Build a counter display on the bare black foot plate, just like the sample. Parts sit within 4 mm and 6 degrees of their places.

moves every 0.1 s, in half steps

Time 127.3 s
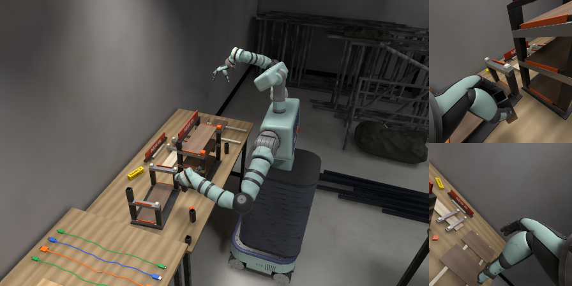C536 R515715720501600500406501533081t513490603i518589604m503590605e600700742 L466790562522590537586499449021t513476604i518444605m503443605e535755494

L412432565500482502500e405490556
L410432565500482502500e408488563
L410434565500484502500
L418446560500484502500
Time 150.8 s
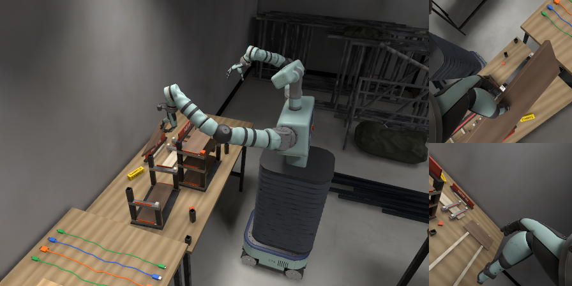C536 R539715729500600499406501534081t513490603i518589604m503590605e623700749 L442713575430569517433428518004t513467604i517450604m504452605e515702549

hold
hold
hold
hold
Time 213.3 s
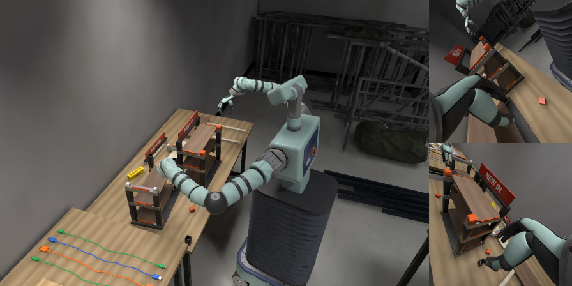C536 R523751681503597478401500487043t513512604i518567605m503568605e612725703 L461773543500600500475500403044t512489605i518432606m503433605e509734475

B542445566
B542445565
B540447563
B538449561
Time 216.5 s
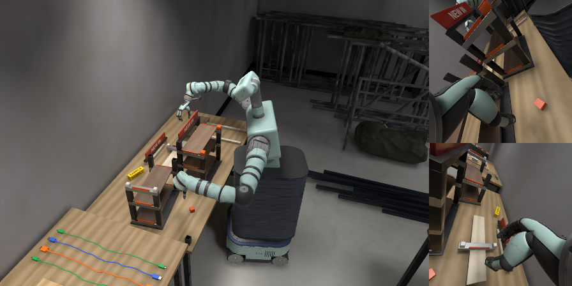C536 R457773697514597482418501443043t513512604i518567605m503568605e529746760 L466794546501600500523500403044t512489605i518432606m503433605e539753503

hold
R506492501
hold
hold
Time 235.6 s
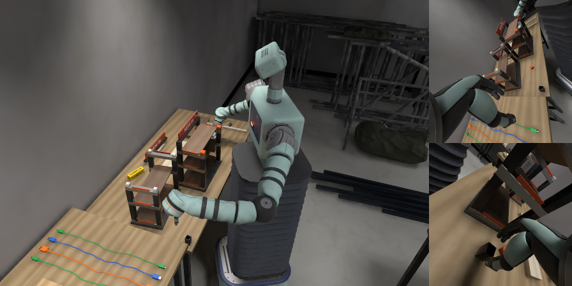C536 R505814687500600500438500422043t512511604i518568605m504567605e570730680 L467734454499600500541500409044t512489605i518432606m503433605e546698433

hold
hold
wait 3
R498498498
hold
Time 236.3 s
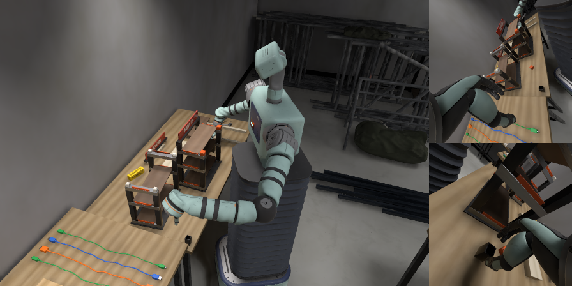C536 R505814687500600500438500422043t512511604i518568605m504567605e570730680 L467734454499600500541500409044t512489605i518432606m503433605e546698433

hold
R502496500
hold
R502500500500498500500t500504500i500497500m500498500
R500512500500496500500t500503500i500499500m499500500
R500526500500494500500t501508500i500495500m500498500
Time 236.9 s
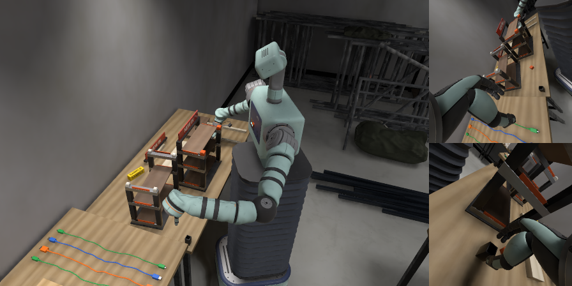C536 R505817687500600500440500420040t513514604i518566605m503566605e569731680 L467734454499600500541500409044t512489605i518432606m503433605e546698433

R498534500500494500500t500502500i500497500m500497500
R498538500500492500500t500505500i500496500m500498500
R500536500500492500500t500499500i500499500m500499500
R500528500500494500500t500502500i500497500
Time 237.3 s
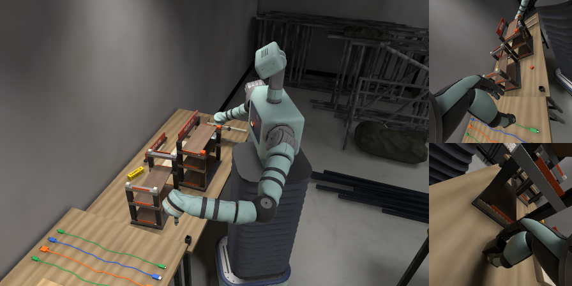C536 R504825687500600499444500417033t513518604i518562605m504564605e562736676 L467734454499600500541500409044t512489605i518432606m503433605e546698433

R500514500t500507499i500494499m500497500
Rt500504500i500495500m500496500
Rt500508500i500491500m500491500
Rt500498500i500496500m500489500
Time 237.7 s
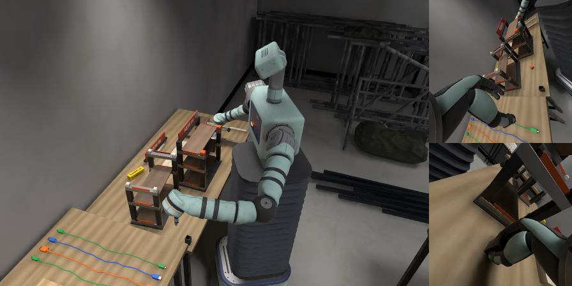C536 R504826687500600499445500417022t513522605i518556606m504558605e559738675 L467734454499600500541500409044t512489605i518432606m503433605e546698433

Rt500502499i500498499m500501500
R502498500t501510497i500496498m500503499
Rt501517496i500493498m500502499
Ri500492498m500498499
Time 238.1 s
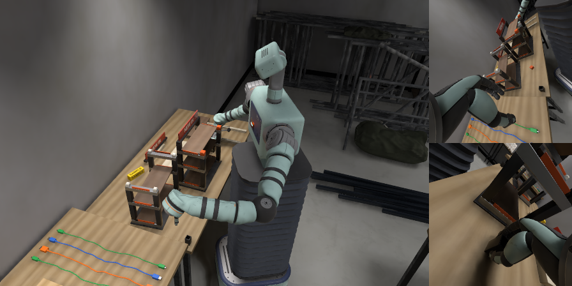C536 R504826687500600499445500417021t512524604i518557605m504559605e559738675 L467734454499600500541500409044t512489605i518432606m503433605e546698433

Rt502514496i499489497m500495499
Ri499488496
Rm500495499
Rt502514496
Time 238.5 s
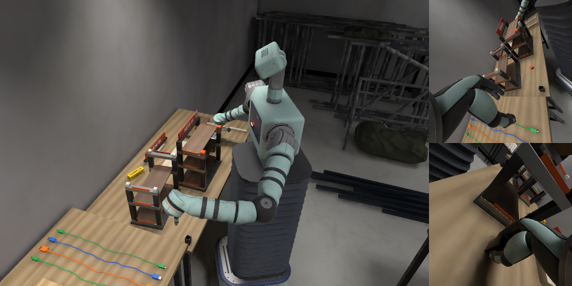C536 R504826687500600499445500417020t513524604i518556605m503558605e559738675 L467734454499600500541500409044t512489605i518432606m503433605e546698433

R500492500
R496470500
R490446503502498502500
R466422505503496506500
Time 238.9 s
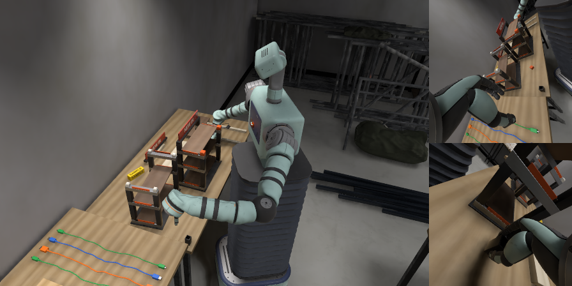C536 R503821687500600500445500416020t513524604i518556605m503558605e563735677 L467734454499600500541500409044t512489605i518432606m503433605e546698433

R441404510505496508500e498454540
R425400512505494508500e480452538
R417402512505494510500e465458532
R415402514505494510500
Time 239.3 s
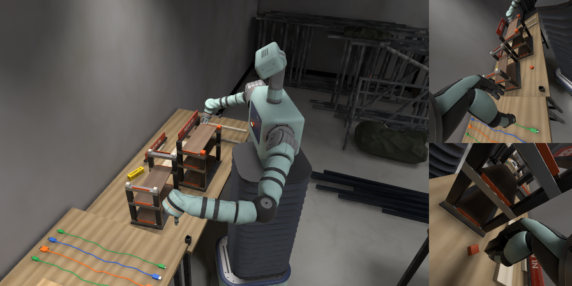C536 R487800690494600504449501414020t513524604i518556605m503558605e559725685 L467734454499600500541500409044t512489605i518432606m503433605e546698433

R415402512505494510500
R414402503507492507500
R414406486507490505500
R415420458508486501500
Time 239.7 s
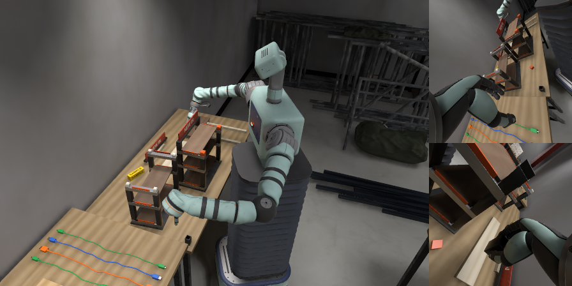C536 R465778689489599509455503411020t513524604i518556605m503558605e548716689 L467734454499600500541500409044t512489605i518432606m503433605e546698433

R417434430510482495500
R421446411509480491500
R426454403509478489500
R429458396509478489500
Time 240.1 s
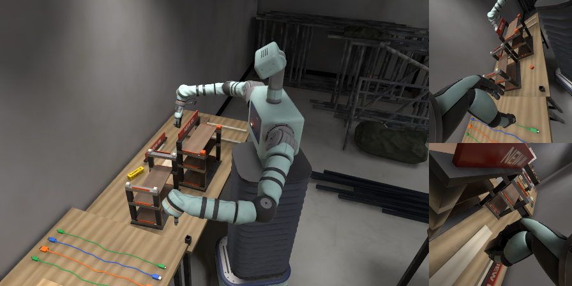C536 R448767670494599515470513405020t513524604i518556605m503558605e529712686 L467734454500600500541500409044t512489605i518432606m503433605e546698432

R431460394509480489500
R433462392509480491500
R437464390507484493500
R445470387499490494500
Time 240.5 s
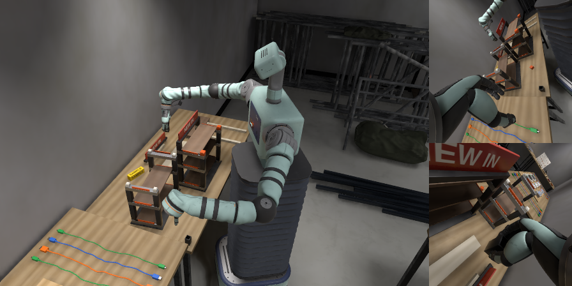C536 R433760646499598521484520403020t513524604i518556605m503558605e508711674 L467734454499600500541500409044t512489605i518432606m503433605e546698432

R452474384492496497500
R460478379488502499500
R464480379484506500500
R466482381482508502500
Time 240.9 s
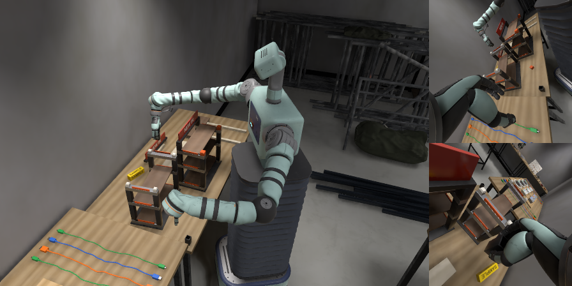C536 R424756619501599511483511402020t513524604i518556605m503558605e495711659 L467734454499600500541500409044t512489605i518432606m503433605e546698432

R468484383482508502500
R472486396484508502500
R478488418486506501500
R489492453490504501500
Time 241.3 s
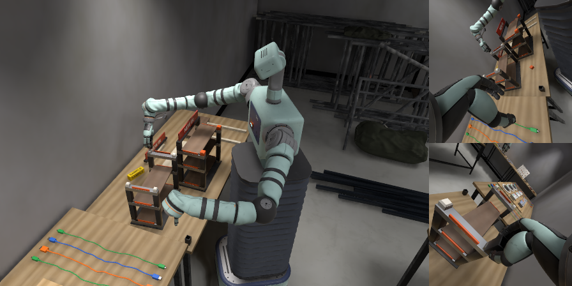C536 R418754600501600502478502402020t513524604i518556605m503558605e489712646 L467734453499600500541500409044t512489605i518432606m503433605e546698432

R498496482
R502496498
R502496502498500502500
hold
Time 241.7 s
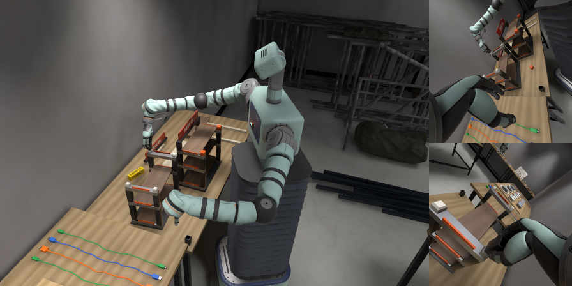C536 R417754597501600499478499403020t513524604i518556605m503558605e488712644 L467734454499600500541500409044t512489605i518432606m503433605e547698432

R502498500
hold
hold
hold
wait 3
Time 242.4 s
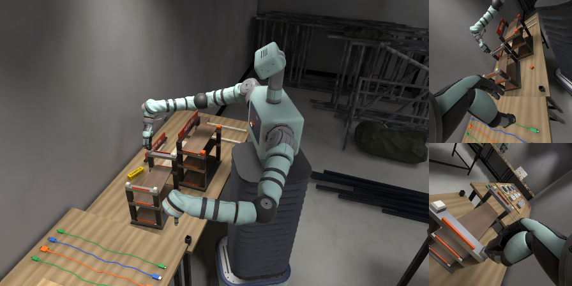C536 R417754597501600499478499403020t513524604i518556605m503558605e488712644 L467734454499600500541500409044t512489605i518432606m503433605e546698432

R502496504
R504496504
hold
hold
hold
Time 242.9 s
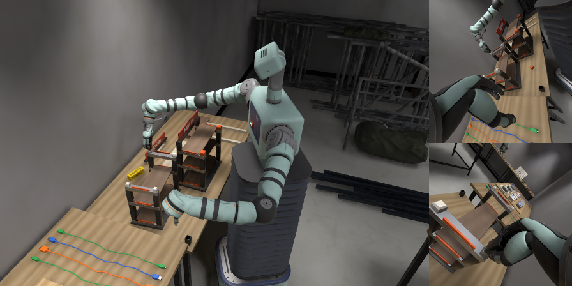C536 R418754597501600499478499403020t513524604i518556605m503558605e488712645 L467734454499600500541500409044t512489605i518432606m503433605e546698432

R502500502
R502504502500502502500
R504506502
R504506502
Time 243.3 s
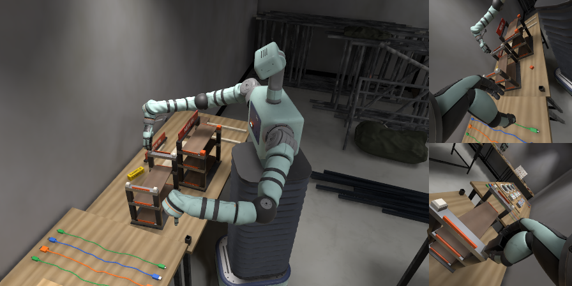C536 R418756597500600500477500403020t513524604i518556605m503558605e489713645 L467734454499600500541500409044t512489605i518432606m503433605e546698432

R502506502
R502508502
R502508502
R502508502
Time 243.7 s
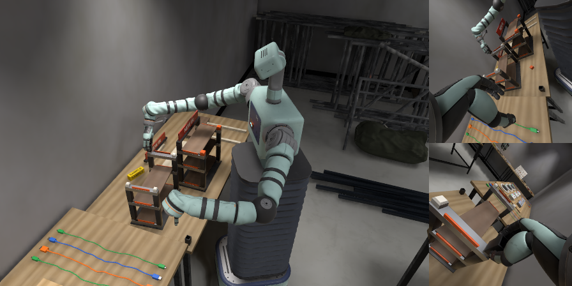C536 R418758597500600499477499403020t513524604i518556605m503558605e489714644 L467734454499600500541500409044t512489605i518432606m503433605e546698432

R504508502
R504508502
R502508502
R502506502
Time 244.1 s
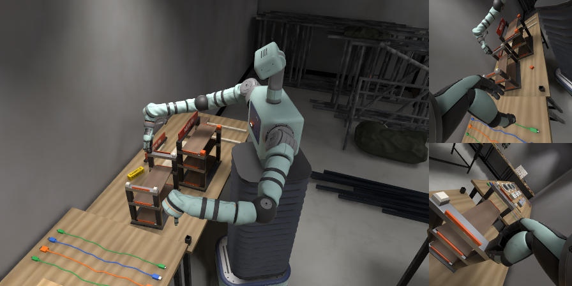C536 R418760597500600499477499403020t513524604i518556605m503558605e489715644 L467734454499600500541500409044t512489605i518432606m503433605e546698432

R504504502
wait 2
Rt502511497i500492498m500497499
R502498502t501504499i500497499m500499499
Rt500499500i500501500m500501500
Rt500499500i500501500m500501500
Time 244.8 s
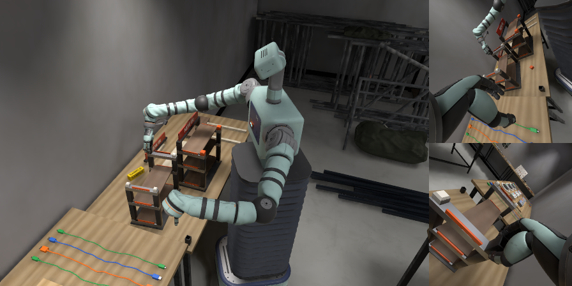C536 R418761597500600499477499403024t513522604i518558605m503559605e489715643 L467734453499600500541500409044t512489605i518432606m503433605e546698432

Rt500498500i500502500m500502500
Rt500498500i500502500m500503500
Rt500498500i500502500
Rt500497500i500501500m500500501
R502494502t500496500i500503500m500501500
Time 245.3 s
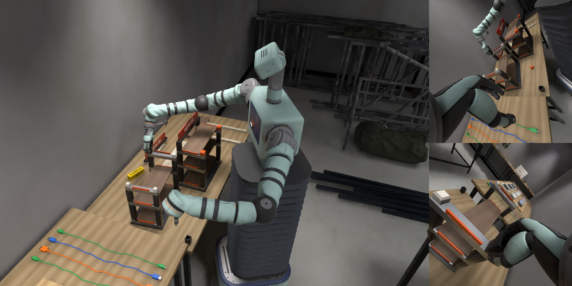C536 R418761597500600499477499403029t512519604i518560605m503561605e489715643 L467734454499600500541500409044t512489605i518432606m503433605e546698432

R502480502t500491500i500507500m500506500
R502462502i500507500
R502446502
R504436502
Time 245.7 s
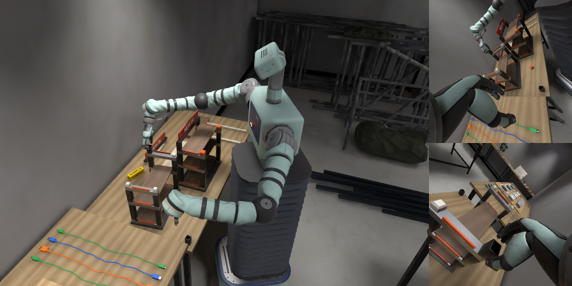C536 R418752597500600499477499403043t512512604i518567605m503567605e489713645 L467734454499600500541500409044t512489605i518432606m503433605e546698432

R504442502
R502456502
R502476502
hold
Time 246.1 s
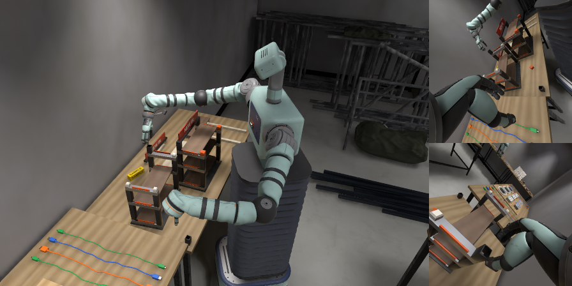C536 R418745597500600500477499403043t512511604i518567605m503567605e488709647 L467734453499600500541500409044t512489605i518432606m503433605e546698432

hold
hold
B500497496
B499489486
B497478471
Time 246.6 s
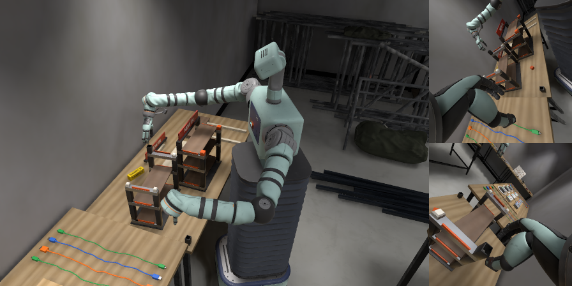C536 R418745600500600500475500403043t512511604i518567605m503567605e489709650 L465734456499600501539501408044t512489605i518432606m503433605e544698435

B495467457
R502500518498502500500 B493458445
B492451436
B491447431
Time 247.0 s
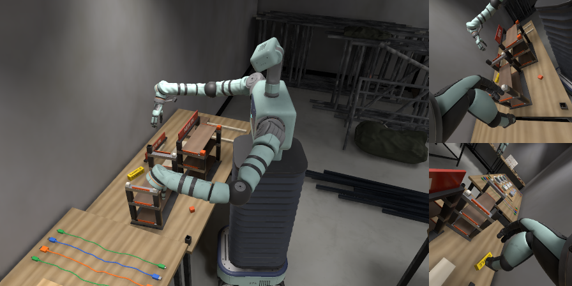C536 R427745643500600500459500409044t512511604i518567605m503567605e506709680 L450734493500600500524500403044t512489605i518432606m503433605e525698458

B491446429
B491448431
B491452437
B493459446
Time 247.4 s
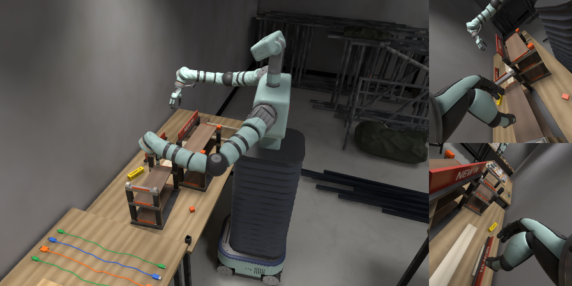C536 R448745694500600499441499419044t512511604i518567605m503567605e533709714 L440734543500600500504500400044t512489605i518432606m503433605e506698492

R503494494 B495468457
B497478471
B499490487
hold
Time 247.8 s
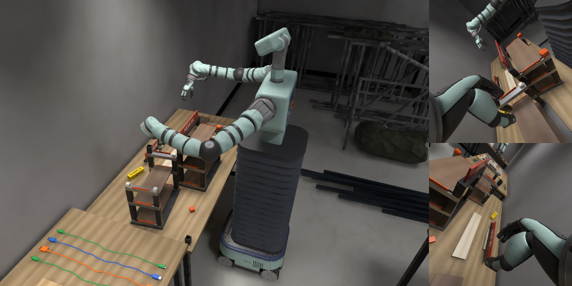C536 R462745716499600499434499425044t512511604i518567605m503567605e547709726 L440733566499600500494500400044t512489605i518432606m503433605e500698509

hold
hold
hold
hold
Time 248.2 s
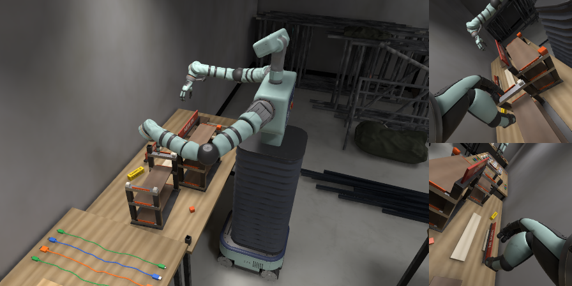C536 R461745713500600500434500425044t512511604i518567605m503567605e547709726 L438734563500600501494501400044t512489605i518432606m503433605e500698509

hold
hold
hold
hold
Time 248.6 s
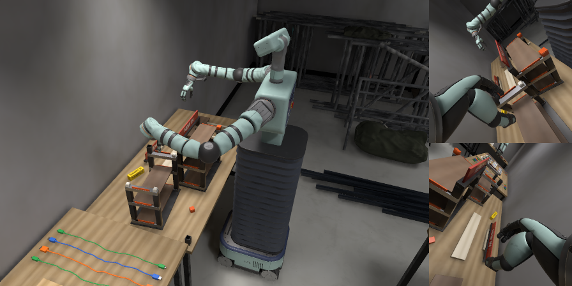C536 R461745715499600499434499425044t512511604i518567605m503567605e547709726 L439734565499600500494500400044t512489605i518432606m503433605e500698509

R502500498 L502500498
R504512500e496516498 L502510500e496516502
R504528502e496536498 L504528502e496534502
R502544502e496550498 L504544504e496546500
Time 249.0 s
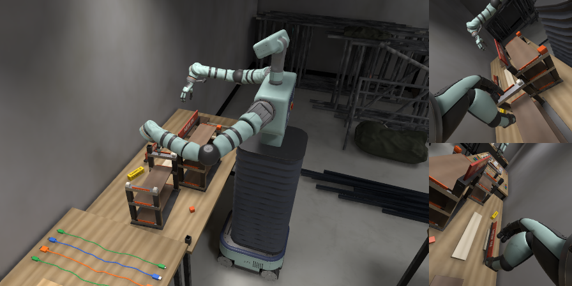C536 R461749714500600500434500425044t512511604i518567605m503567605e546713726 L439738564500600500494500400044t512489605i518432606m503433605e500702509

R502550502e496552500 L502548502e496548500
R502544502e496548502 L500542500e496544500
R502534500500500500500e496542504 L502534500e494538501
R504532500e497540506 L504532500500500500500e496538498
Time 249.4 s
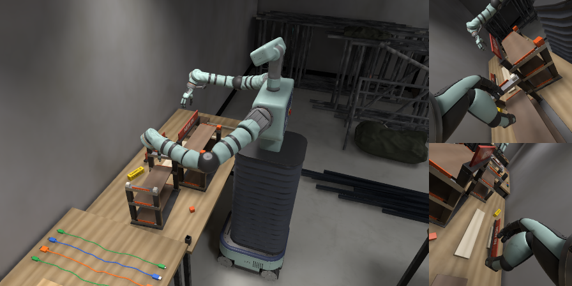C536 R461759714500600500434500425044t512511604i518567605m503567605e546724727 L439748564500600500494500400044t512489605i518432606m503433605e499711508

R504532500e497542506 L504532500e496538498
R504524500e497538508 L504522502e494534499
Re497522508 Le496520498
hold
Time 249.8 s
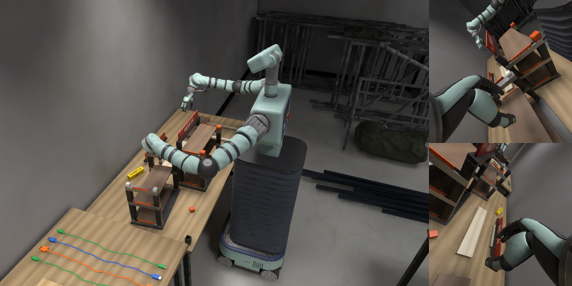C536 R461765714500600500434500425044t512511604i518567605m503567605e547731729 L439754564500600500494500400044t512489605i518432606m503433605e499718507

hold
R504496500
L504500500
L502500498
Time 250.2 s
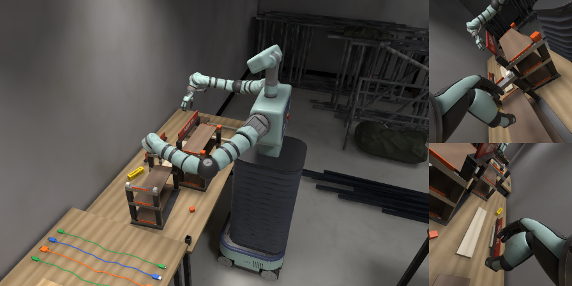C536 R461764714500600500434500425044t512511604i518567605m503567605e546731729 L439753564500600500494500400044t512489605i518432606m503433605e499718507

L507508489500494502500
L518520476501486506500
L530536455499476510500
L540550438499468512500
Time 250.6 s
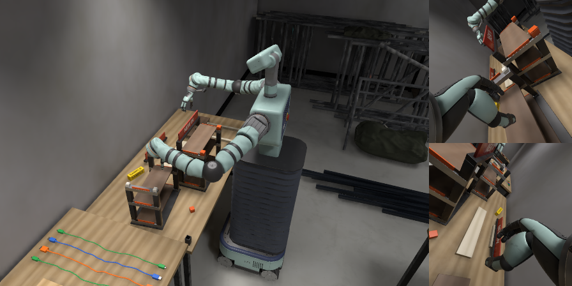C536 R461765714500600500434500425044t512511604i518567605m503567605e546731729 L442758559496600500505500400044t512489605i518432606m503433605e507718501

L545558429499464514500
L545562425497462514500
L545564425495460515500
L547566427493460513500
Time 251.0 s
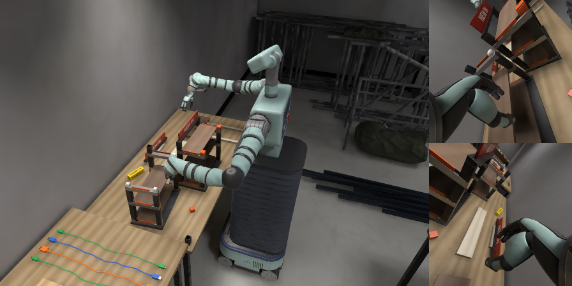C536 R461764714500600500434500425044t512511604i518567605m503567605e546731729 L450770544486599497530501405044t512489605i518432606m503433605e527716489

L547566427493460513500
L547566427493460513500e577512482
L547564425491460513500e577524488
L547564425489460513500e580546498
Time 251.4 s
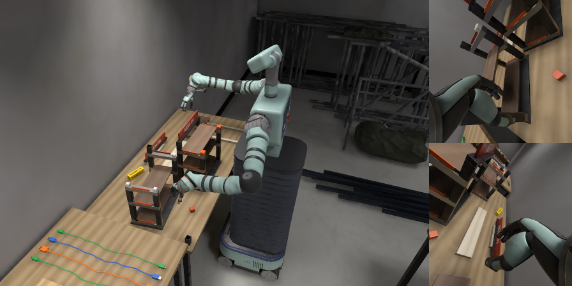C536 R461765714500600500434500425044t512511604i518567605m503567605e546731729 L460787525479596485560501420044t512489605i518432606m503433605e544718485

L545564425489458511500e585570510
L543564425489458509500e589584523
L543566425487458509500
L543566427485460510500
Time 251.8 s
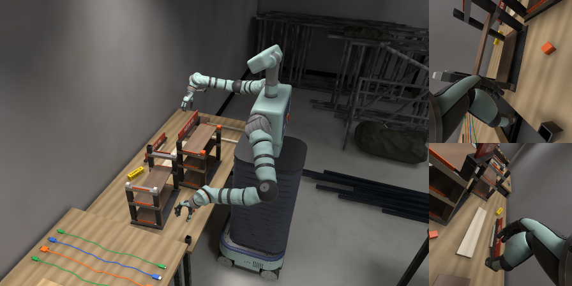C536 R461765714500600500434500425044t512511604i518567605m503567605e546731729 L469801508478593471582501442044t512489605i518432606m503433605e563734489

L535564444488468505500
L524558463492478503500
L512540483494488501500
L506520495
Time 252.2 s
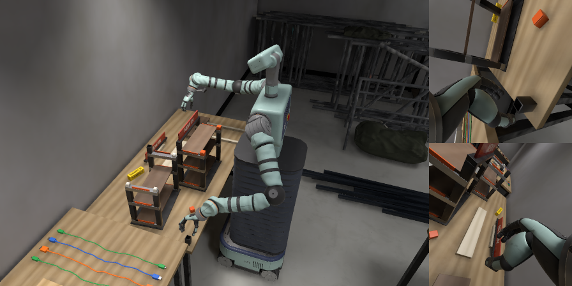C536 R461765714500600500434500425044t512511604i518567605m503567605e546731729 L475813499481590461590501457044t512489605i518432606m503433605e571747498

L502506500
L502500500
hold
L502498502
hold
L500498500
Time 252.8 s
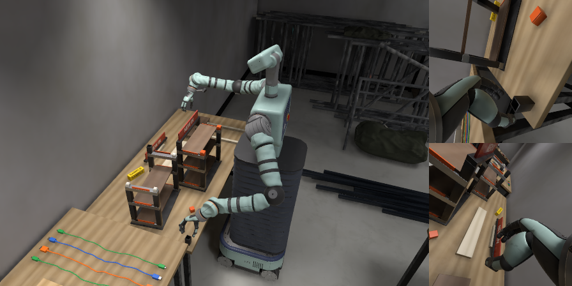C536 R461765714500600500434500425044t512511604i518567605m503567605e546731729 L475814499481590461591500457044t512489605i518432606m503433605e571747498

hold
hold
hold
hold
L502512502t500496500i500505499m500505500
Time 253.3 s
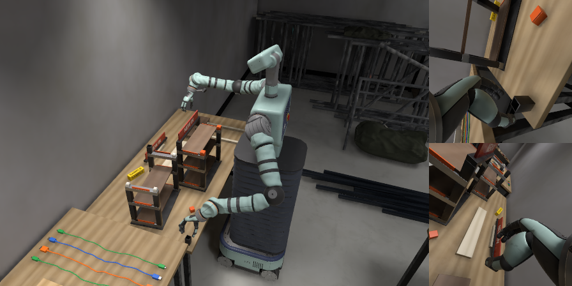C536 R461765714500600500434500425044t512511604i518567605m503567605e546731729 L475814499481590461590500457044t512488605i518433606m503433605e571747498

L502526502t501494500i500503500m500502500
L502536500t500497500i500502500m500502500
L502538502t500497500i500502500m500501500
L502534502t501492499i500507499m500504499
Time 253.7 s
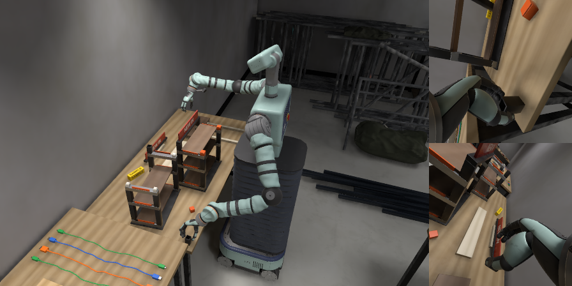C536 R461765714500600500434500425044t512511604i518567605m503567605e546731729 L475823499481590461591500457035t513484605i518437605m503436605e570751501

L500528500t500498500i500502500m500501500
L502516500t500494499i500505499m500503500
Lt499498500i500504500m500504500
Lt500492500i500509500m500510500
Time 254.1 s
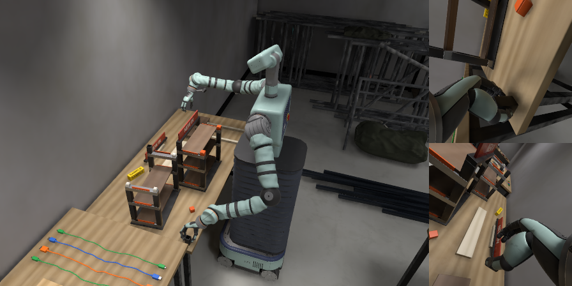C536 R461765714500600500434500425044t512511604i518567605m503567605e546731729 L475826499481590461590500457026t513479604i518442605m503439605e569753502

Lt500500501i500501500m500502500
Lt501494499i500502499
Lt501487496i500506498m500500499
Lt502485495i500508497m500502498
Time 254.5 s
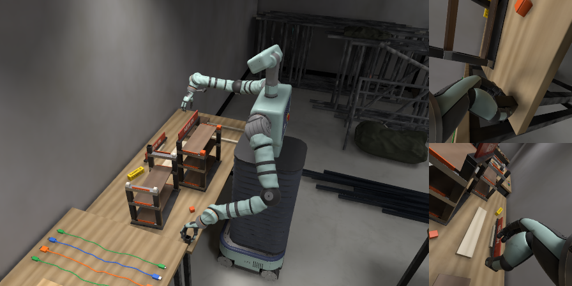C536 R461765714500600500434500425044t512511604i518567605m503567605e546731729 L475826499481590461590500457021t513476604i518443605m503442605e569753502

Lt501485495i499511497m500506498
Li499512497
Lt501487496
hold
